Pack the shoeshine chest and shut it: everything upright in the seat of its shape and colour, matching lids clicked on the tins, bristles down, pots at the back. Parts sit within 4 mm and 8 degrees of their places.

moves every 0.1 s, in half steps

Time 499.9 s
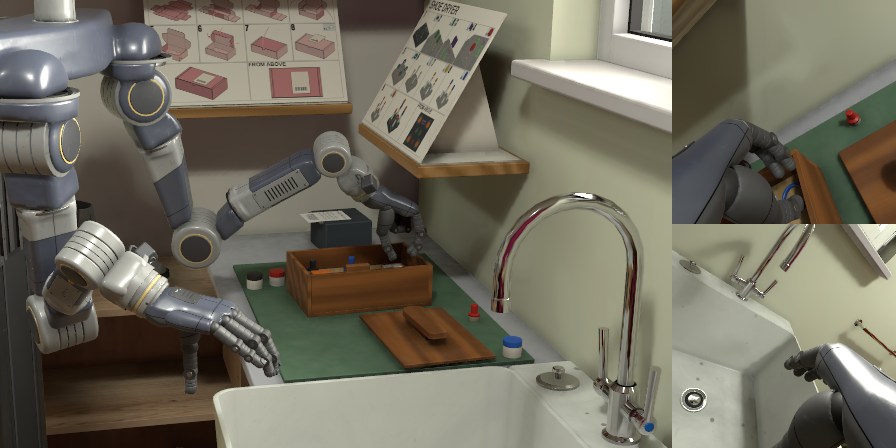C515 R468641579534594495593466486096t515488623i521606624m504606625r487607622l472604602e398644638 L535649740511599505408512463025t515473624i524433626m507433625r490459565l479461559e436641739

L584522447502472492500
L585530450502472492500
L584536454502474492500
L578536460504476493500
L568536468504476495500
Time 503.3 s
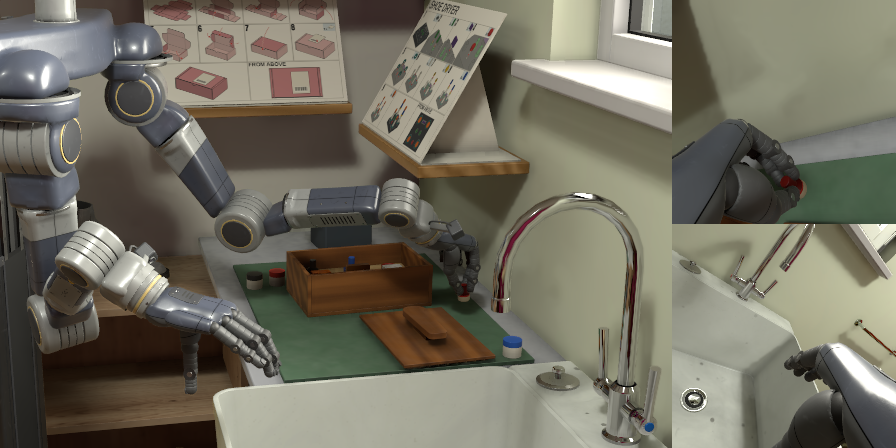C515 R468641579534594495593466486096t515488623i521606624m504606625r487607622l472604602e398644639 L558658728516598514426521436004t515464624i524446625m506444625r490459561l479460555e457632732

L413442533t501490497i499506498m500505498r500500497l500500498e446532520
L411448541t501489497m500505498l500500498
L413454548r500499497l500499498
L417460557t501488496i498506498m500506497l500499498
L420468566i498507498
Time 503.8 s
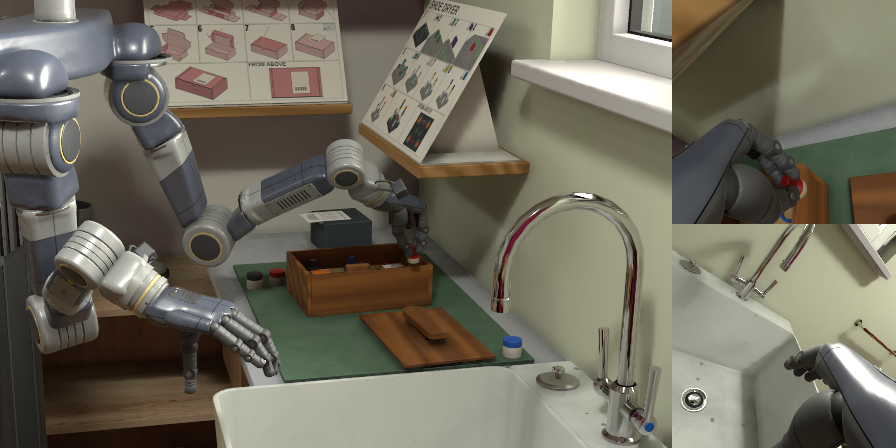C515 R468641579534594495593466486096t515488623i521606624m504606625r487607622l472604602e398644638 L535644740516598514426521436003t515463624i524446625m506444625r491459557l479459552e441640736

L433476580r499499499l500499499
L448488591
L473502594
L497516589
L512524572
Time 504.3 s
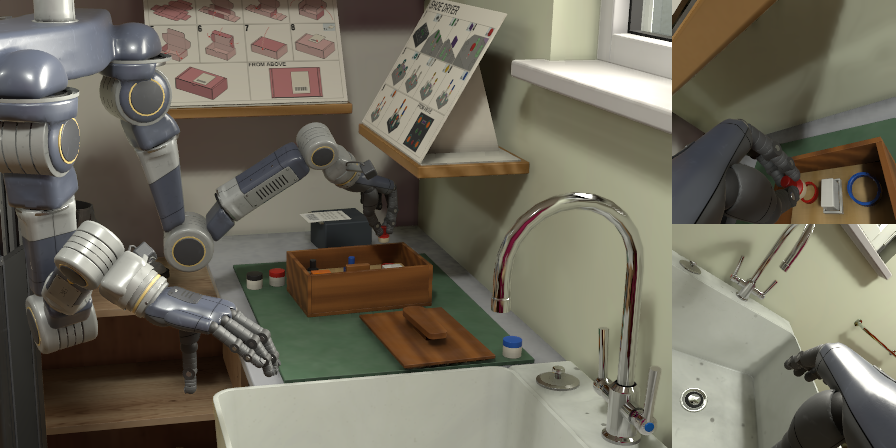C515 R468641579534594495593466486096t515488623i521606624m504606625r487607622l472604602e398644638 L524643764516598514426521436003t515463624i524447626m506444625r490458556l478458551e432643737

L517524549
L511516526
L503504511
hold
hold
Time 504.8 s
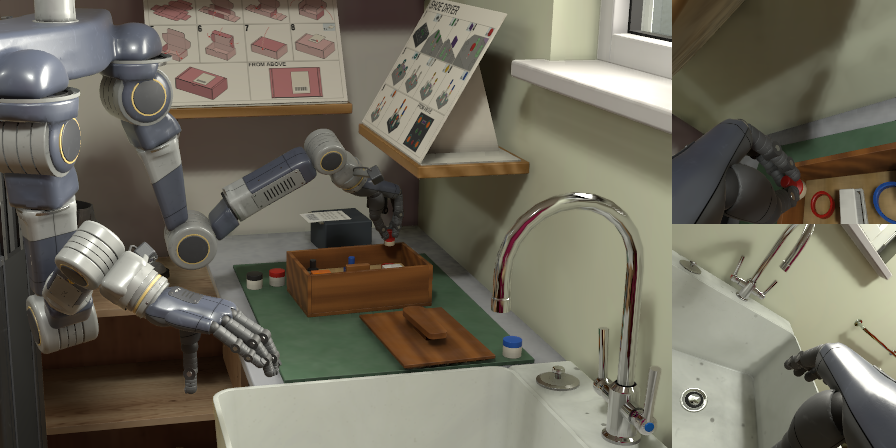C515 R468641579534594495593466486096t515488623i521606624m504606625r487607622l472604602e398644638 L527647771516598514426521436003t515463624i524447626m506444625r490458556l478458551e433642739

hold
hold
L499498498
L499498496
hold
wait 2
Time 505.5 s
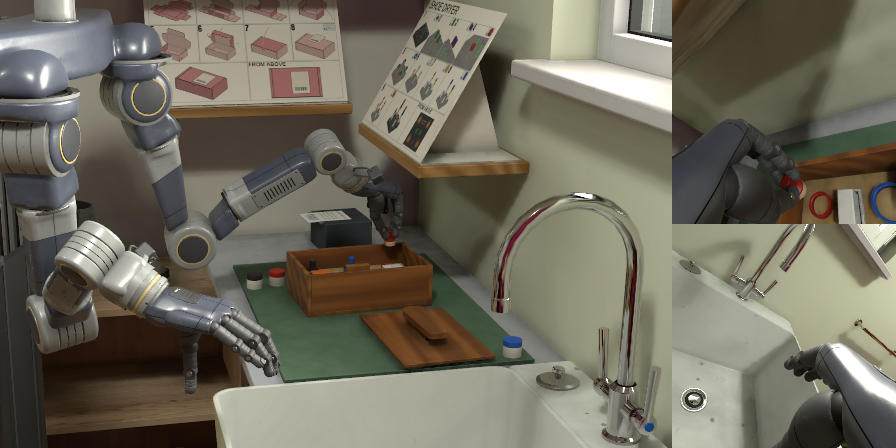C515 R468641579534594495593466486096t515488623i521606624m504606625r487607622l472604602e398644638 L527647771516598514426521436003t515463624i524447626m506444625r490458556l478458551e433642739

L499520498498500499500
L497540495
L497544497e479506494
L498540499
L498532499
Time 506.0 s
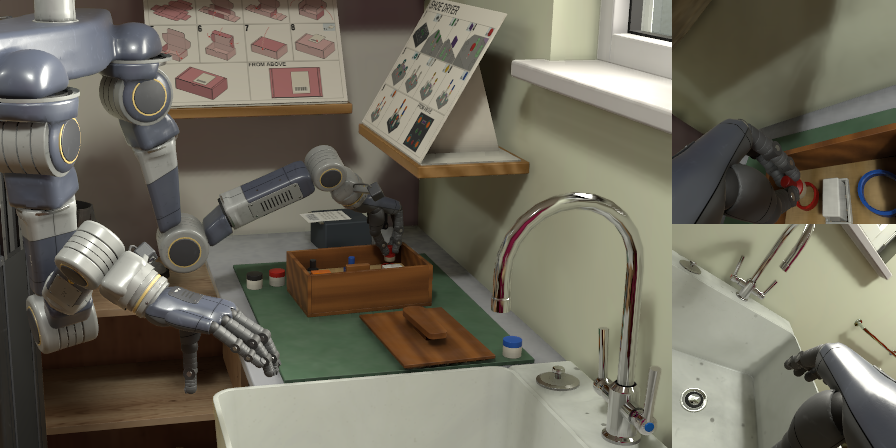C515 R468641579534594495593466486096t515488623i521606624m504606625r487607622l472604602e398644638 L528656770516598513426520436003t515463624i524447626m506444625r490458556l478458551e429644737

L498522499
L498508499
hold
hold
hold
hold
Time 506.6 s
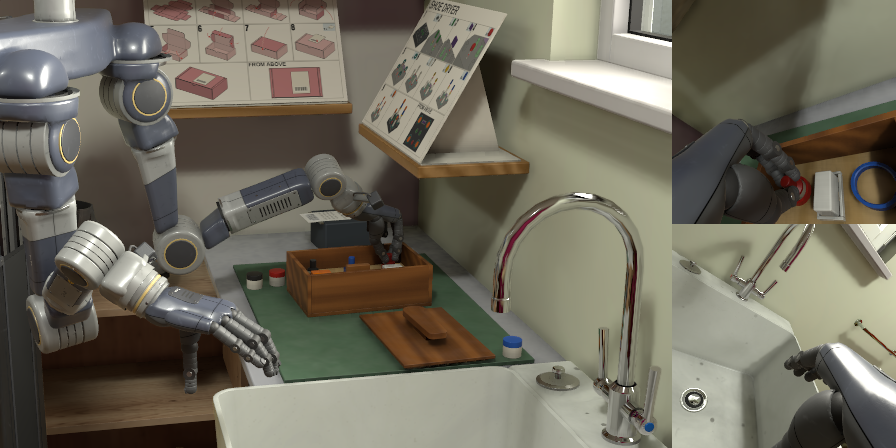C515 R468641579534594495593466486096t515488623i521606624m504606625r487607622l472604602e398644638 L528659770516598513426520436003t515463624i524447626m506444625r490458556l478458551e428644736

L498500501
hold
hold
hold
L498502499t501494499i499503499m500503499
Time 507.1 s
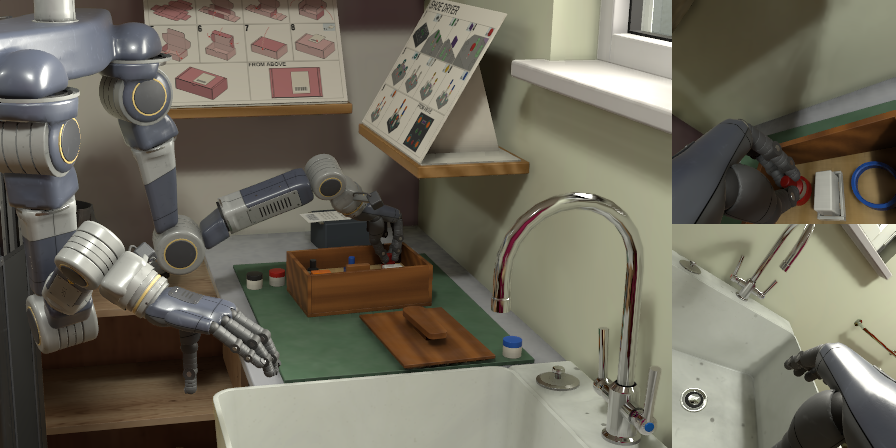C515 R468641579534594495593466486096t515488623i521606624m504606625r487607622l472604602e398644638 L527659770516598513426520436003t515463624i524447626m506444625r490458556l478458551e428644736

Lt500501500i500501500m500501500
Lt500502500i500499500m500499500
Lt500503500i500497500m500497500
L498498499t500503500i500496500m500496500
L498494499t500505500i501491500m500494500r500501502l500501501
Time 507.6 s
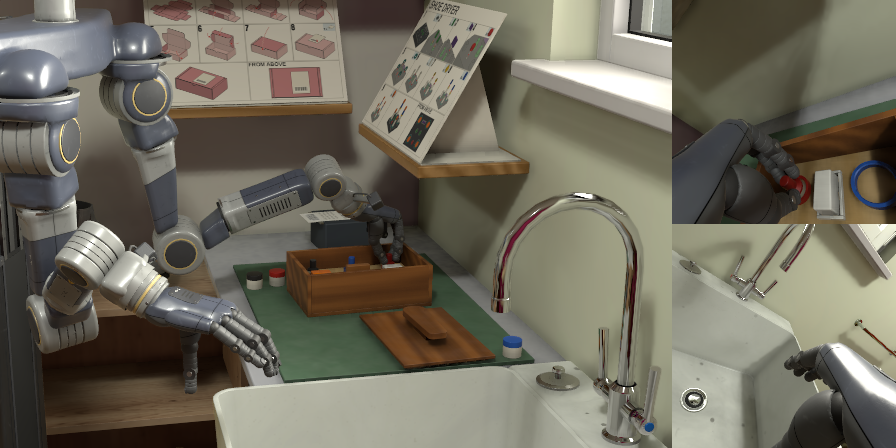C515 R468641579534594495593466486096t515488623i521606624m504606625r487607622l472604602e398644638 L527659770516598513426520436011t515467624i524443626m506440625r490458556l478458551e428644736

L498486499t500505500i499493500m500496500l500500503
L498480499t500502500r500501506l500501504
Lr500501504l501503504
Lt500499500l501502505
Lr500500502
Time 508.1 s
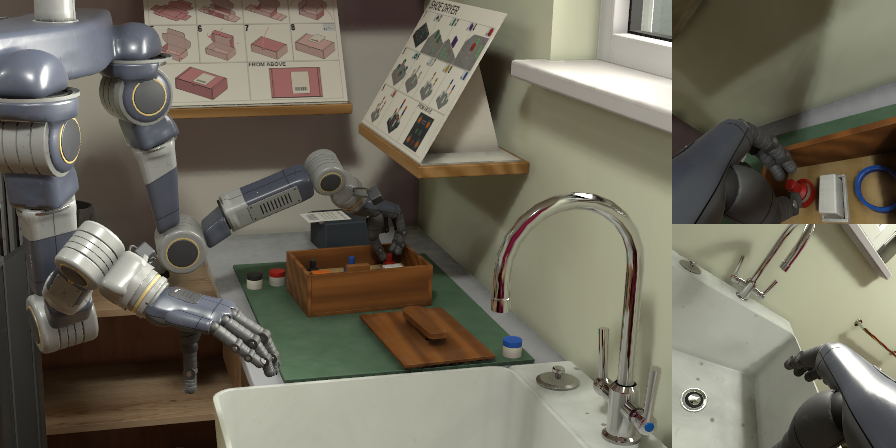C515 R468641579534594495593466486096t515488623i521606624m504606625r487607622l472604602e398644638 L527657770516598513426520436018t515470624i523437626m506437625r490460562l478461557e428644737

Lr500500502
L498494499t500504500i500496499m500496500r500500502l500500502
L502476492t500512500i500488499m500488500r500500502
L508460481498502499500t500512500i500488500m500488500r500500502
L523462457494504498500
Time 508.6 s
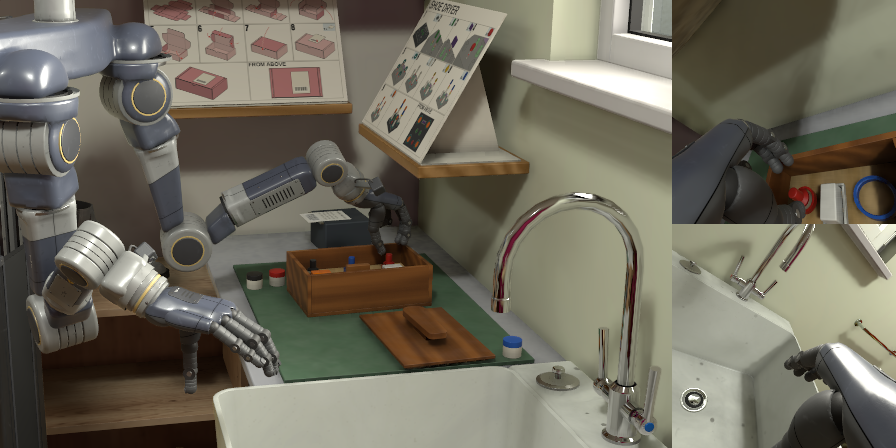C515 R468641579534594495593466486096t515488623i521606624m504606625r487607622l472604602e398644638 L529651767516598512426520436040t515481624i523425625m506425625r490460565l478461560e431643738

L539472432493504496500r500500501
L545484417493506496500m500499500
L546492413492506498500
L548498414492504498500
L547504416492504498500
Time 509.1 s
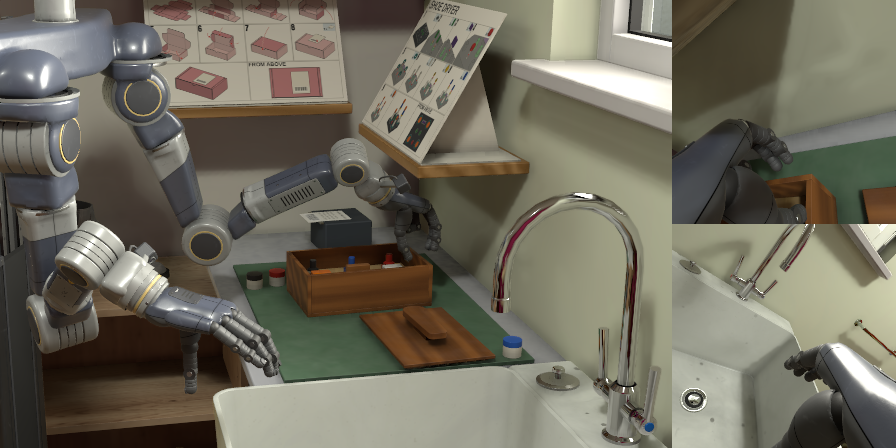C515 R468641579534594495593466486096t515488623i521606624m504606625r487607622l472604602e398644639 L542649744519598504423517438044t515482624i523424626m506424625r490460566l478461560e441640737

L545506415493506496500e539484495
L546508413493506496500
L545510415494504498500
L545510415494504498500
L547512416493506496500
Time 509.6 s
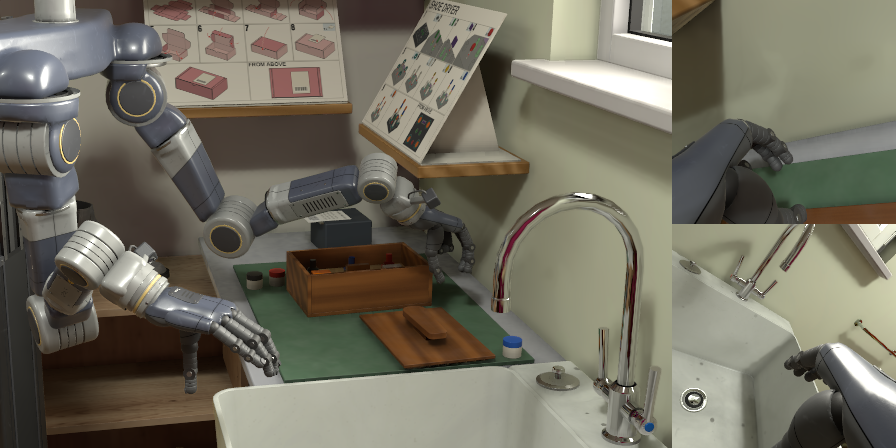C515 R468641579534594495593466486096t515488623i521606624m504606625r487607622l472604602e398644638 L556652720521598497421515441044t515482624i523424626m506424625r490460566l478461560e453634733

L547514416493506496500
L545514415492504498500
L545516415492504498500
L545518417493506496500
L544518419493506496500
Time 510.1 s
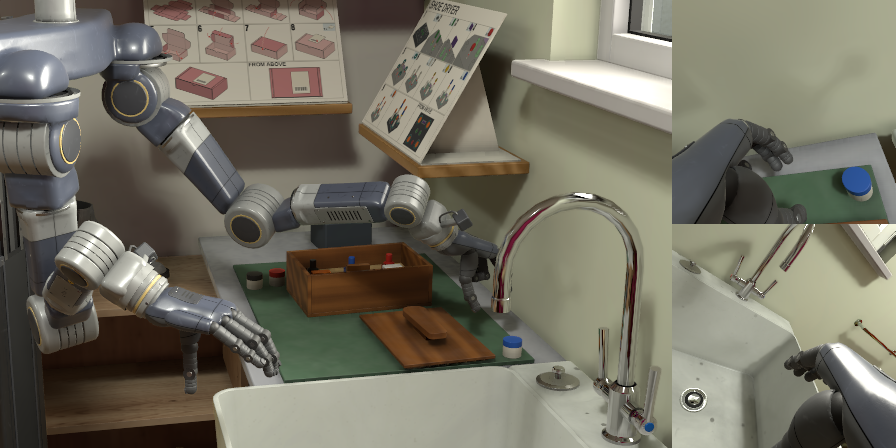C515 R468641579534594495593466486096t515488623i521606624m504606625r487607622l472604602e398644639 L569657696523597490418513444044t515482624i523424626m506424625r490460566l478461560e465626724

L540518426492506498500
L535518437492504498500
L522522459
L510522480497502497500
L502514494
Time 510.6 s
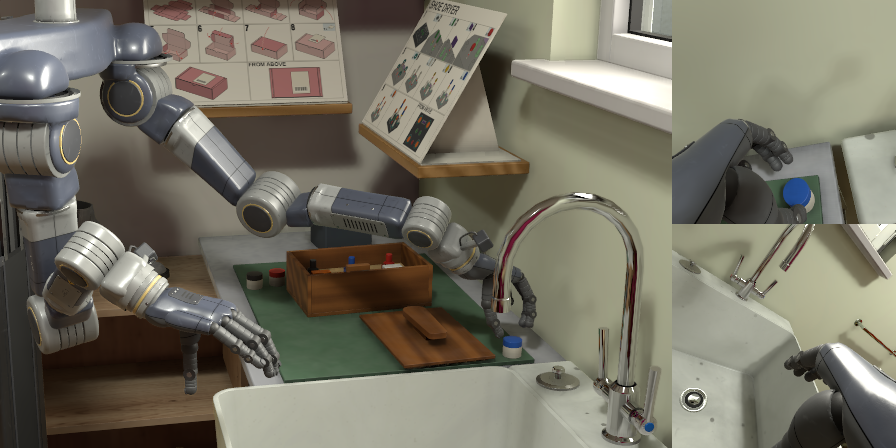C515 R468641578534594495593466486096t515488623i521606624m504606625r487607622l472604602e398644639 L576663683524596484417512446044t515482624i523424626m506424625r490460566l478461560e471619714

hold
L498498501
hold
L498500501t500496500i500505500m500504500
L498514501t500495500i500506500m500505500
L498526501t500495500i500506500m500505500
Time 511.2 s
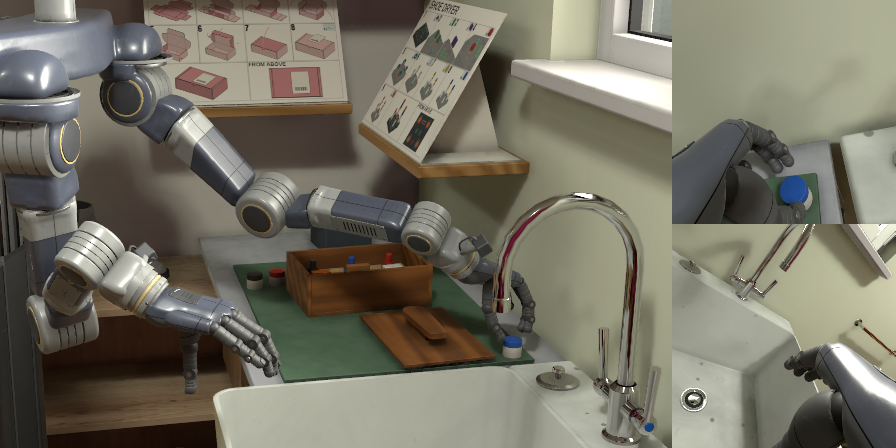C515 R468641578534594495593466486096t515488623i521606624m504606625r487607622l472604602e398644639 L576665683524596484417512446035t515479624i523429626m506428625r490460566l478461560e471619714

L498528501t500496500i500506500m500505500
L498522501t500496500i500506500m500505500
L498512499t500496500i500506500m500505500
L498506499t500501500i500501500m500505500
Lt500498499i500503499m500501499
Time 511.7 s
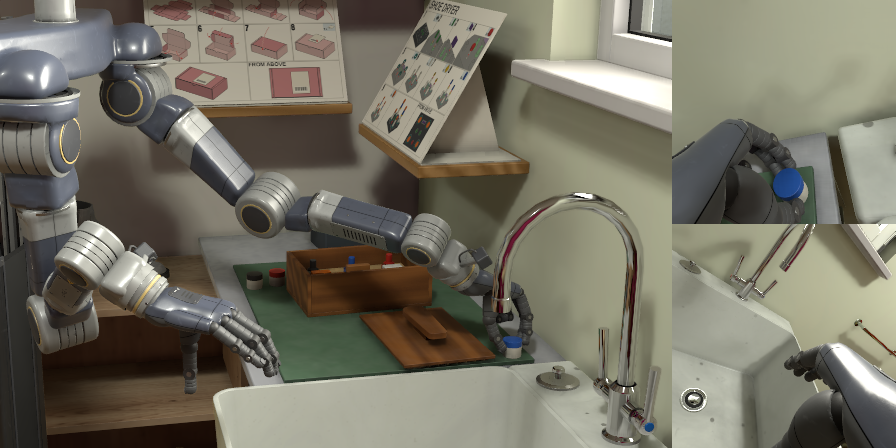C515 R468641579534594495593466486096t515488623i521606624m504606625r487607622l472604602e398644639 L576670683524596484417512446028t515477625i524434626m506434626r490460566l478461560e471619713

L495498503t501492498i499505498m500503498r500500499l501500498
L491480510499498502500t501486497i499508498m500505498r500500497
L483462524500494500500l501500497
L468450547500490500500r500500497e481526538
L456448566500486500500t502486497r500500497l501500497e472532546
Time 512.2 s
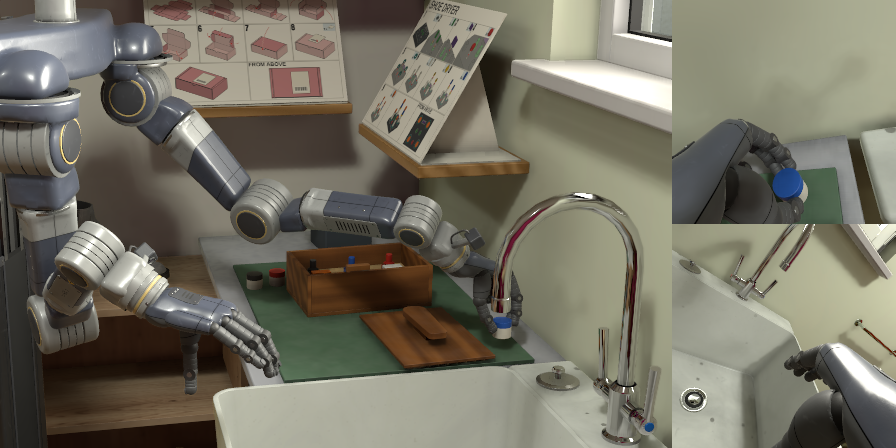C515 R468641578534594495593466486096t515488623i521606624m504606625r487607622l472604602e398644639 L571661691525596486420512441026t515475624i524435626m507434625r490460562l479461557e468623718

L449452575500486500500i499508498m499506498r500500497
L448456579500486500500r500500497l501499498
L447460581500486500500r500499497l500500498
L445464580500486500500l500500498
L445468582502486501500
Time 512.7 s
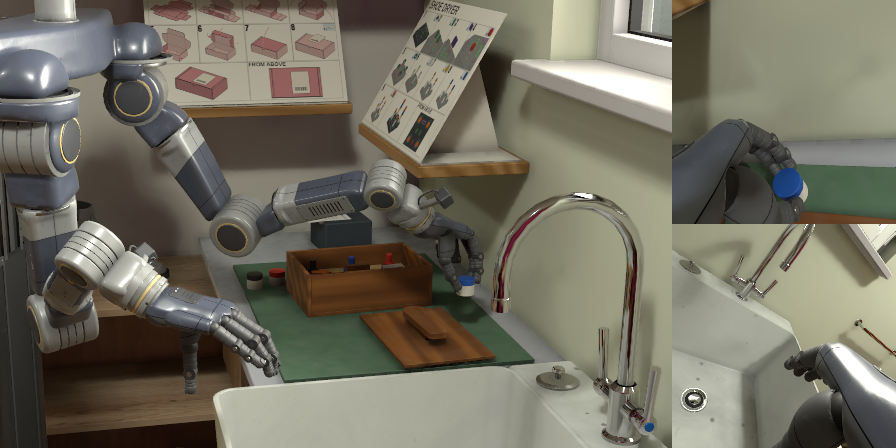C515 R468641579534594495593466486096t515488623i521606624m504606625r487607622l472604602e398644639 L557651712527596489429512431026t515475624i524435626m506434625r490459558l479461553e457632728

L444472584502486501500r500499498l500499498
L444478584499486502500
L444482584499486502500
L444488584502486501500r499499499l500499499
L444492584502486501500
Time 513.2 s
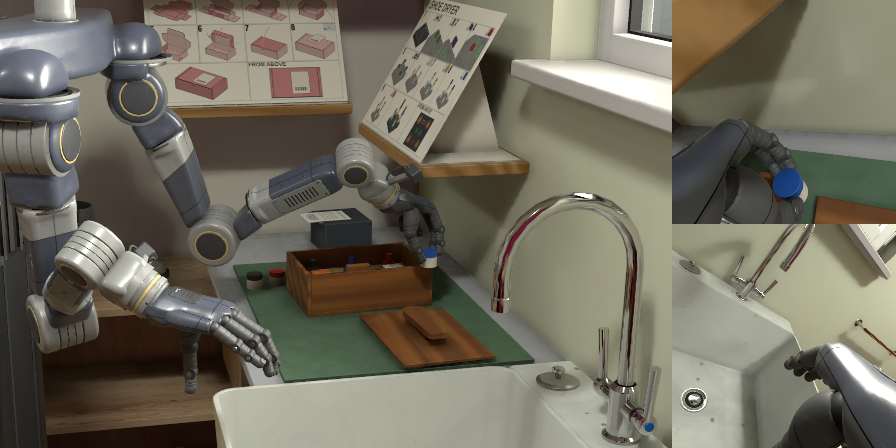C515 R468641579534594495593466486096t515488623i521606624m504606625r487607622l472604602e398644639 L542646736528596493438512422026t515475624i524435626m506434625r490458556l478459551e445638733

L447498576500486500500e463516514
L453502568500486500500
L465508550500488500500
L476510533500490500500
L487506517
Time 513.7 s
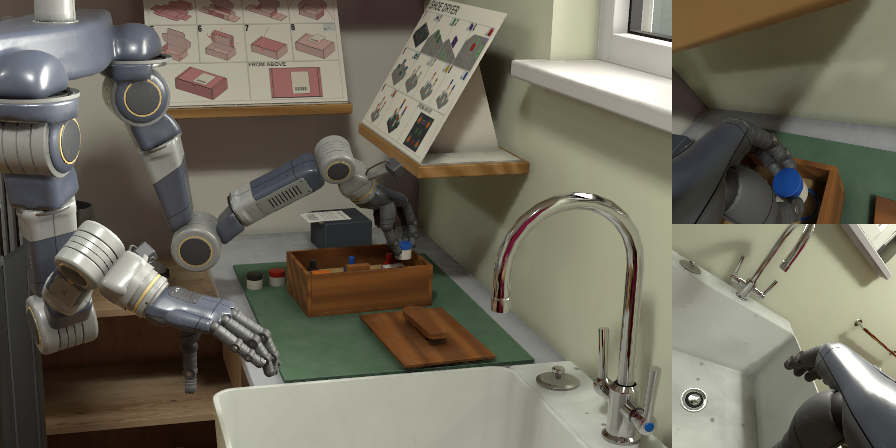C515 R468641579534594495593466486096t515488623i521606624m504606625r487607622l472604602e398644638 L533647751528596495447512416026t515475624i524435626m506434625r490458556l478459551e437642735

hold
hold
hold
L500518500
L501538502
L501544502
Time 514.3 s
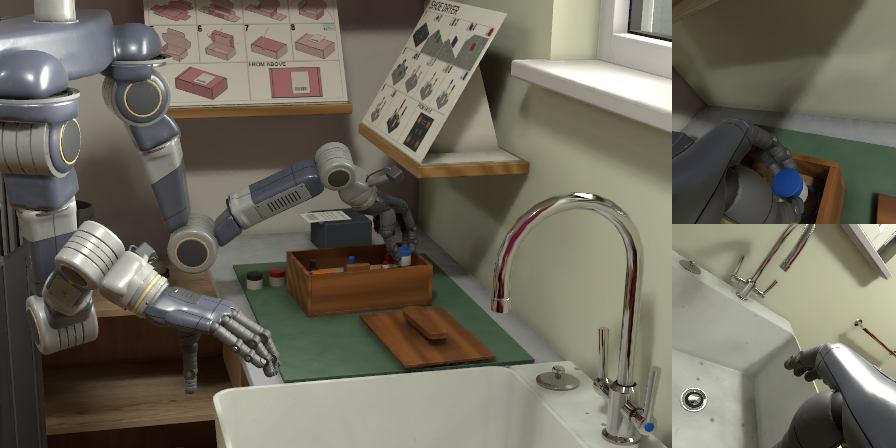C515 R468641579534594495593466486096t515488623i521606624m504606625r487607622l472604602e398644638 L533652751528596496447512416026t515475624i524435626m506434625r490458556l478459551e435643734

L500538500
L498530499
L498520499t500486497r500499500l500499500
L498510499
hold
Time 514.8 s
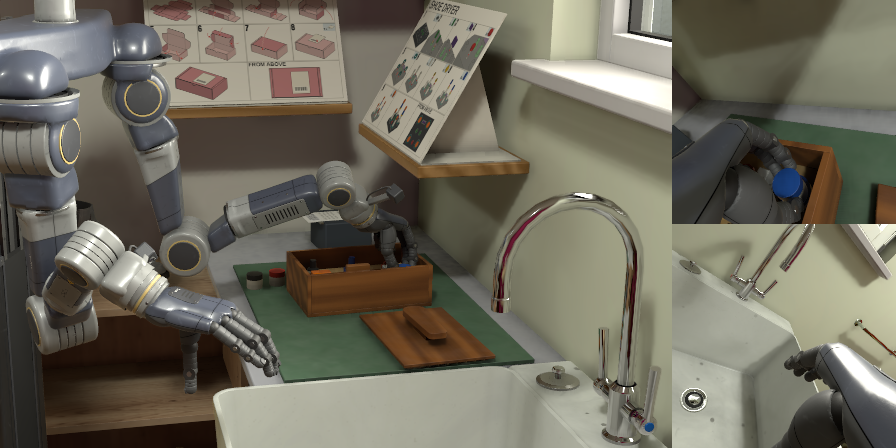C515 R468641579534594495593466486096t515488623i521606624m504606625r487607622l472604602e398644638 L534659751528596496447512416025t514475624i524435626m506434625r490457556l478458551e432644733

hold
L498500499t501489497i499506498m500504498
L498502501t500496499i500502499m500501499
Lt500501500i500499500m500499500
Lt500502500i500498500m500498500
Lt500503500i500497500m500497500
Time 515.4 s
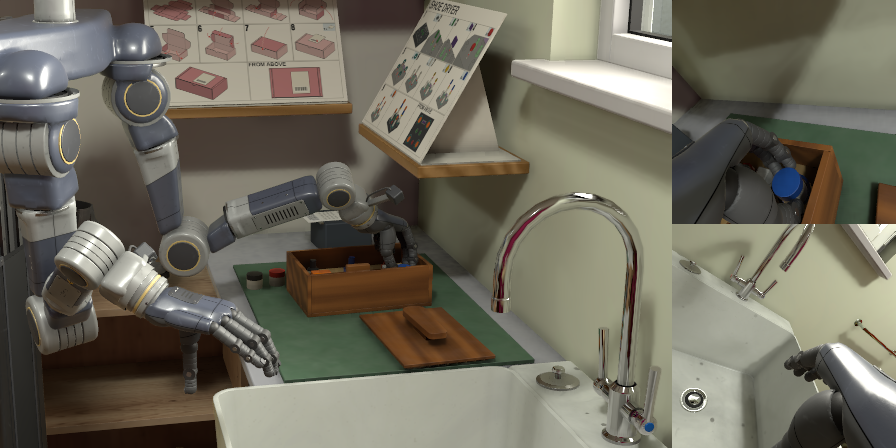C515 R468641579534594495593466486096t515488623i521606624m504606625r487607622l472604602e398644638 L533660751528596496447512416029t514477624i524433626m506432625r490457556l478458551e431644733

L498500499t500504500i500496500m500496500
Li500494500m500496500r500502503l501502503
Lt501501500r500503504l500501503
L496494501t501502500i500495500m500496500r500502506l500501504
L482482505499498502500t501503500i500496500m500495500
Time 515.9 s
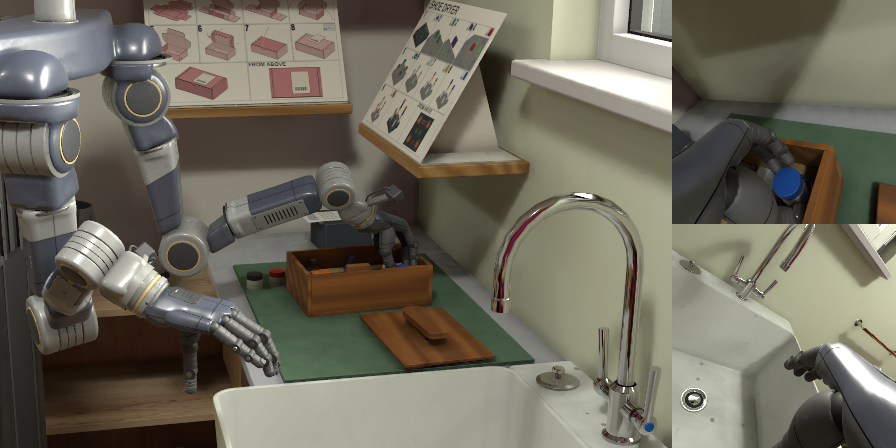C515 R468641579534594495593466486096t515488623i521606624m504606625r487607622l472604602e398644638 L533659751528596496447511416040t515481624i524426626m506426625r490460561l478459555e431644733

L465468513500494506500l501502504
L438464521502492509500r500500502
L414468529501490511500r500500502l501501503
L403474534500490513500r500500502
L400476535500490515500r500500502
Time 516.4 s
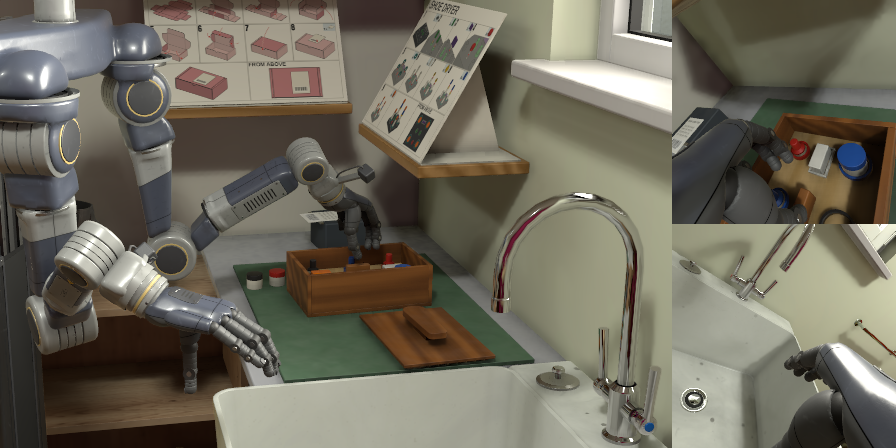C515 R468641579534594495593466486096t515488623i521606624m504606625r487607622l472604602e398644638 L512651759519598498454508412044t515483624i524424626m506423625r490460565l479461559e425645731

L400480535500490515500l500500501
L400484535500490513500
L398490537500490513500
L398494537500488515500
L400504535500488515500
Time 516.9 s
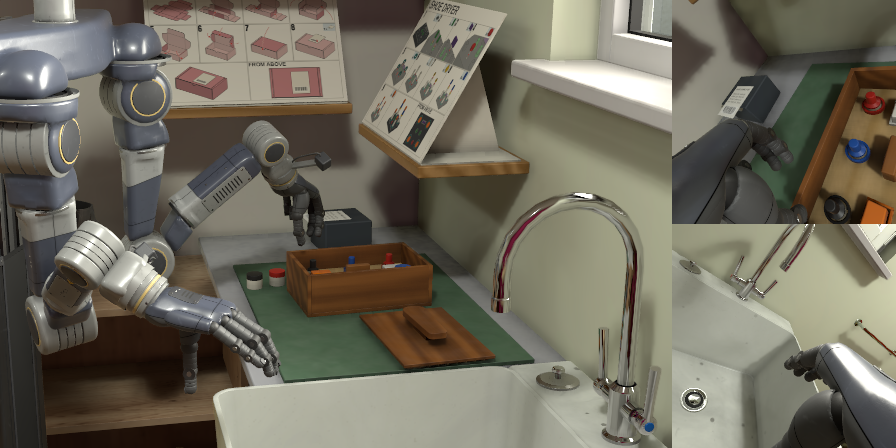C515 R468641579534594495593466486096t515488623i521606624m504606625r487607622l472604602e398644638 L484648769507600500463503407045t515483624i524424626m506423625r490460566l478461560e414647725

L407518533500490513500
L430544525499492510500
L460564515500494508500
L482564505
L494548500
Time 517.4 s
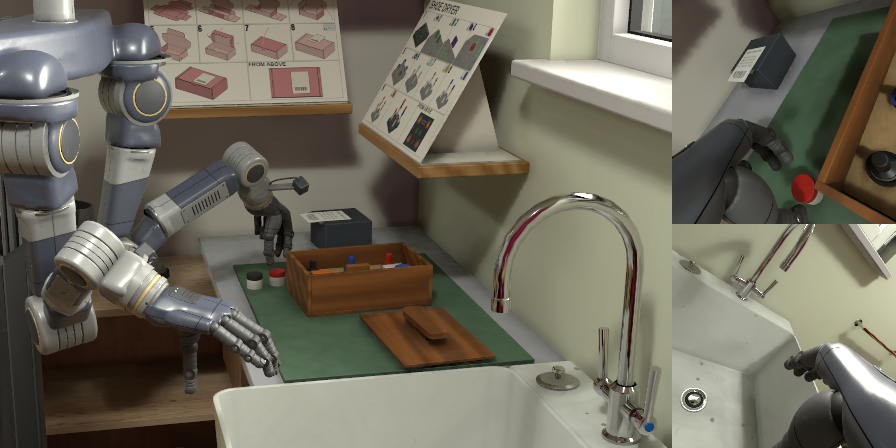C515 R468641579534594495593466486096t515488623i521606624m504606625r487607622l472604602e397644638 L471662774500600500468500405045t515483624i524424626m506423625r490460566l478461560e402646715

L498524499
hold
hold
L500512500t500496500i500505500m500503500
L500524500t500495500i500506500m500504500
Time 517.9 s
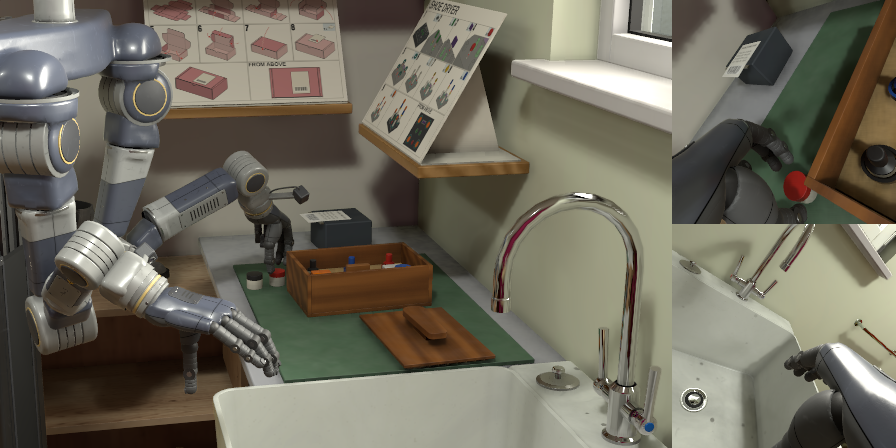C515 R468641579534594495593466486096t515488623i521606624m504606625r487607622l472604602e397644638 L471666774500600500468500405041t515481624i524426626m506425625r490460566l478461560e400645714

L498526499i500506500m500504500
L498520499t500496500i499506500m501504500
L498512501t500497500i500506500m501504500
L498504501t500497500i500506500m500504500
L498502499t500496500i500506499m500504500
